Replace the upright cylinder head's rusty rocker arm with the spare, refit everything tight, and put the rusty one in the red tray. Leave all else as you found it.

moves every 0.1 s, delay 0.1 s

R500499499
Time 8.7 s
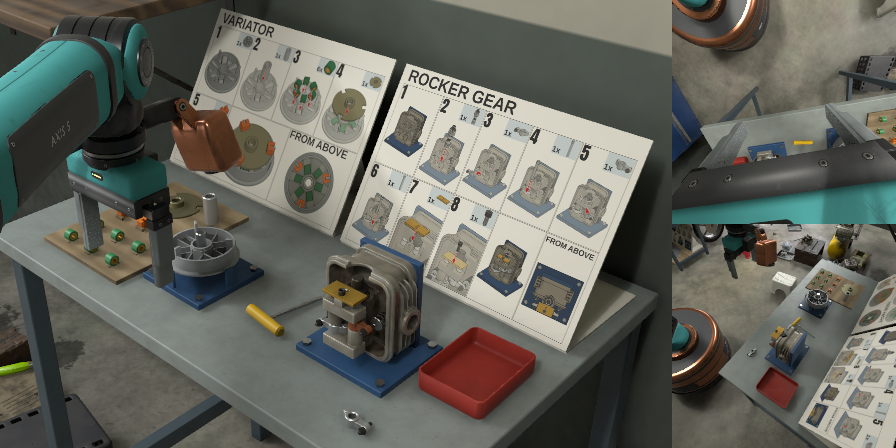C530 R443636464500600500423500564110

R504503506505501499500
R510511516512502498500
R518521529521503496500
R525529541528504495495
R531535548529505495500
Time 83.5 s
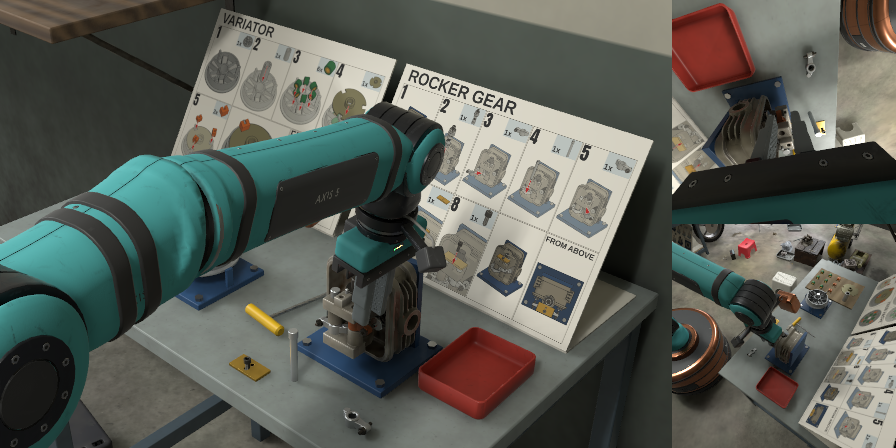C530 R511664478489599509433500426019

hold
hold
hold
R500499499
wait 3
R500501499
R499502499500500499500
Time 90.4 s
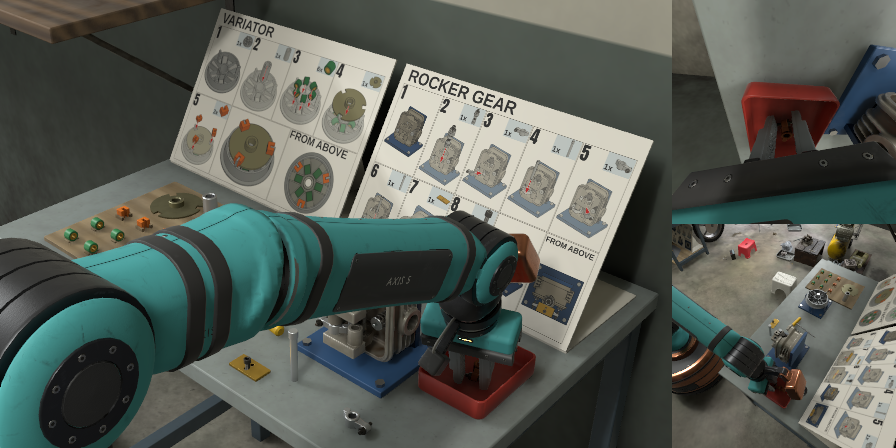C530 R544687478512595529407500538022

R496472497500496499500
R487461487498483494500
R474459477497468489500
R461463469495455487500
R451469465494448488497
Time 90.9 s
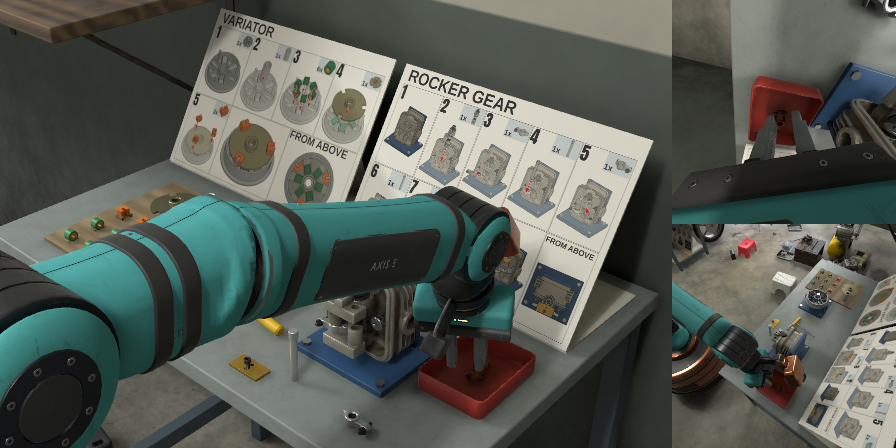C530 R538675473513595529401509512022

R447478465494445493500
R445488467494445498500
R448500469494448505500
R453511472494452510500
R462521476494460513500
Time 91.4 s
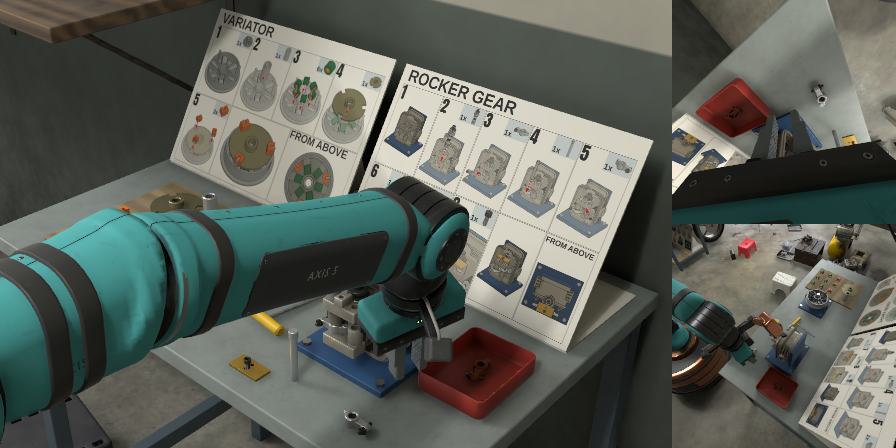C530 R518671460496597526418511444019

R471527481495469513500
R481530488497480510500
R489528493498489506500
R495519497
R498510498
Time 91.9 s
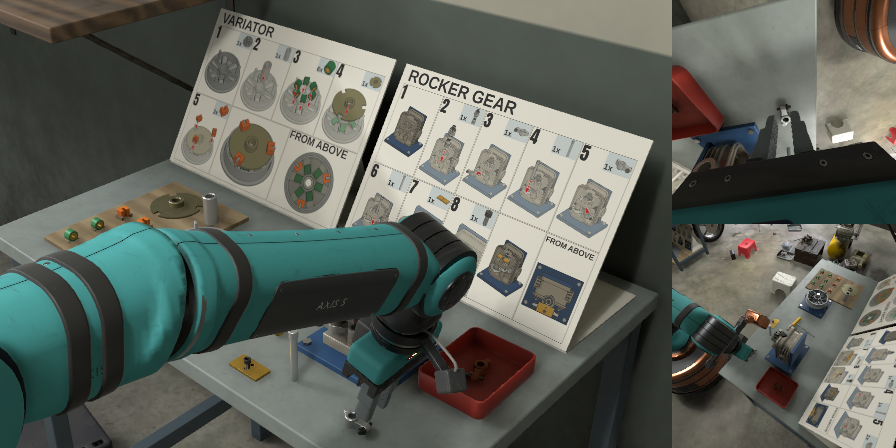C530 R511681455479596518437500423019

hold
hold
hold
hold
R499503500
R499506500
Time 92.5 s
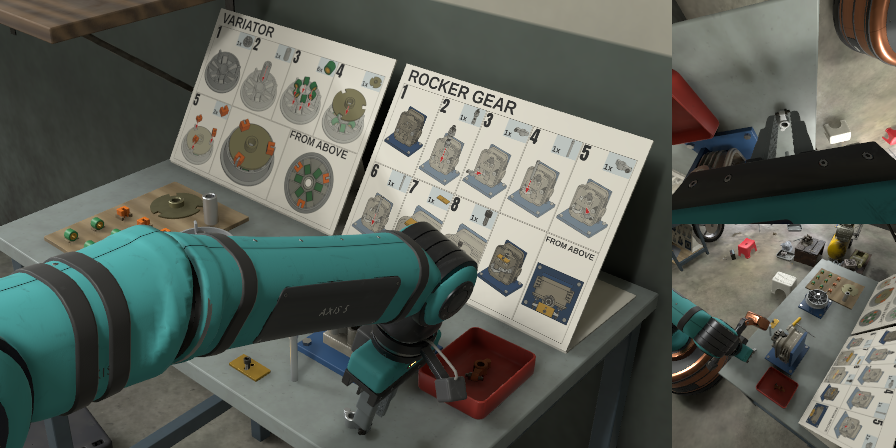C530 R511683455478596517437500423019

R499509500
R500509501
R500509501
R500509500
R499508499
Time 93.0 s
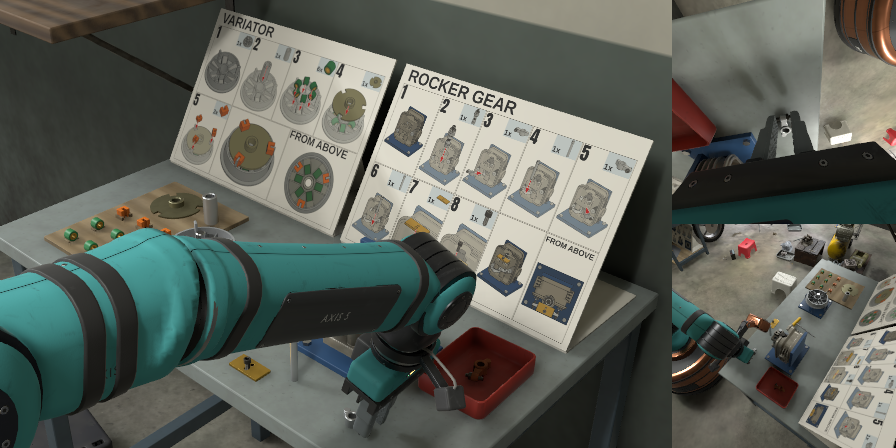C530 R511687456478596517437500423019

R499507499
hold
hold
hold
R500500499500499500481
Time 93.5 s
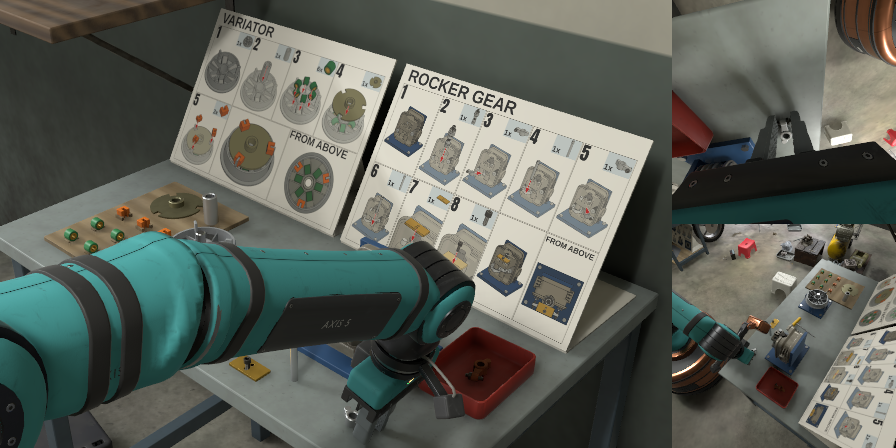C530 R511688456478596517437500422019

hold
hold
hold
R499500500
hold
hold
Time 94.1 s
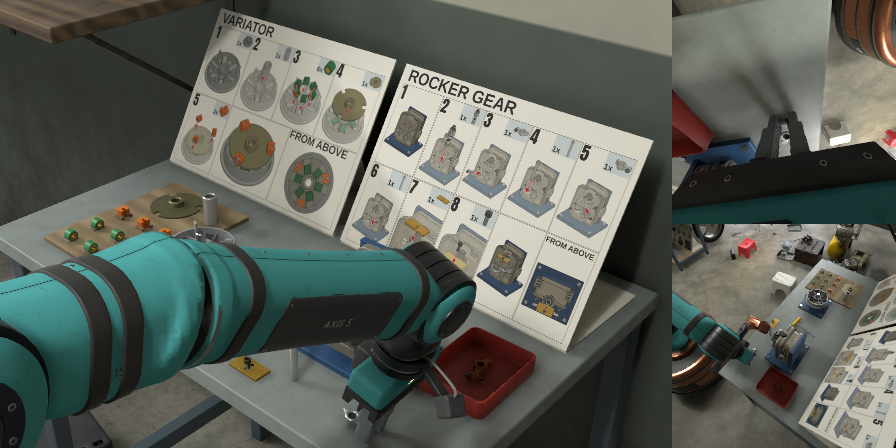C530 R511688456478596517437500422011

hold
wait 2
R499489502500501499500
R498477507499501498500
R495462518497502496500
R492453529495503494500
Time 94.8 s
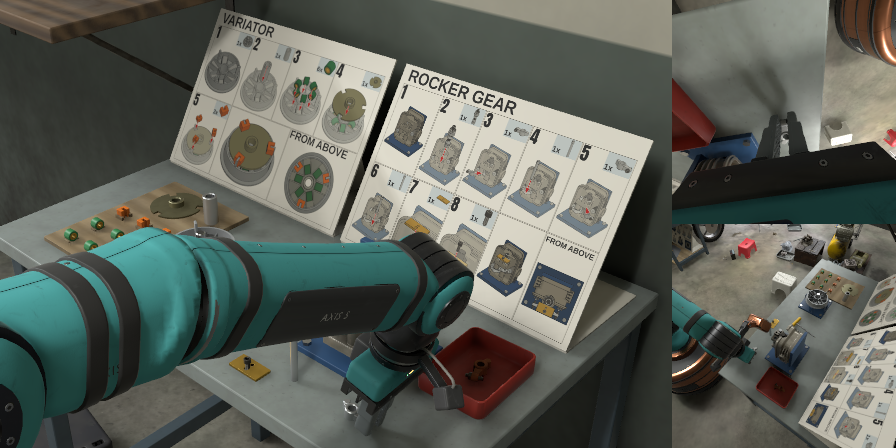C530 R510682459481597516436500423011

R490450537494504493500
R491453538494504492500
R495468533495503494500
R499486526
R501498516
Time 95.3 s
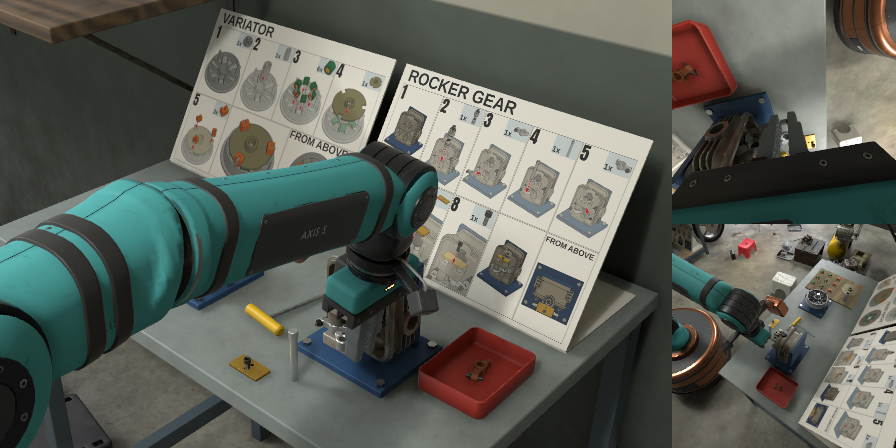C530 R508669472489599509433499426011

hold
hold
hold
R502499502
R504498504500499499500
R506498508
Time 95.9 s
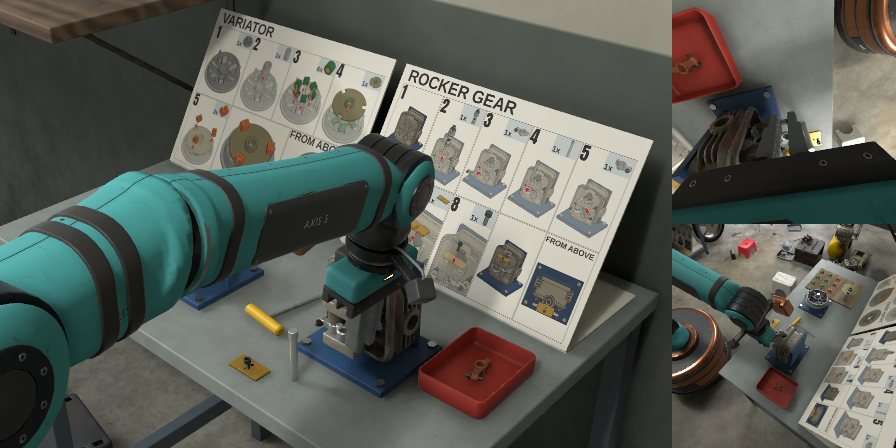C530 R508669473489599509433500426011

R506498510
R506499512
R506499512
R506498510
R505499508
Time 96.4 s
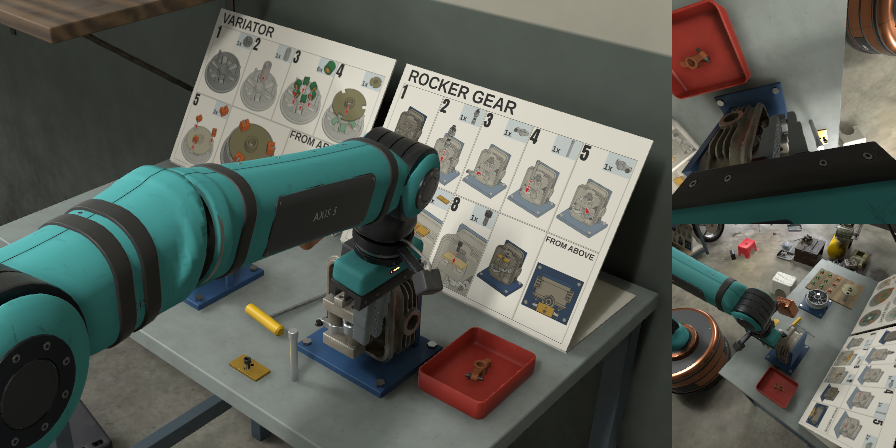C530 R511669478490599509434500425011

hold
hold
hold
hold
R500498499500500500510
R500499499500500500504
